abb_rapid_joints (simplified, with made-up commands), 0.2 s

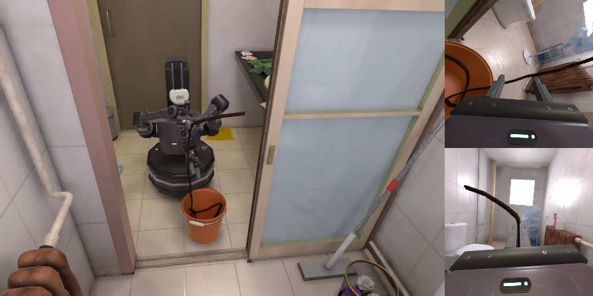R joints 132 2 -94 53 -30 -38 -71, 706 59 914, 94 10 32, 5 -99 16, 4. L joints 153 9 -126 127 -69 -23 88, 534 88 489, 92 12 -37, 38 -46 80, 60. Torso joints 30. Camera 1818 22 1556, -82 13 -56, 13 99 4
T_ROB_R: MoveAbsJ [132.5,2.3,-94.3,53.0,-29.8,-38.4,-71.2], v10, fine, tool0;
T_ROB_R: g_MoveTo 3.8;
T_ROB_L: MoveAbsJ [152.6,9.3,-126.1,126.9,-69.2,-23.2,88.3], v10, fine, tool0;
T_ROB_L: g_MoveTo 60.4;
Set_torso [30.3];

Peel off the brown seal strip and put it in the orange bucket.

T_ROB_R: MoveAbsJ [132.5,2.2,-94.3,52.8,-29.8,-38.5,-71.2], v10, fine, tool0;
T_ROB_R: g_MoveTo 0.4;
T_ROB_L: MoveAbsJ [151.7,9.5,-126.8,127.5,-69.2,-27.7,80.4], v30, fine, tool0;
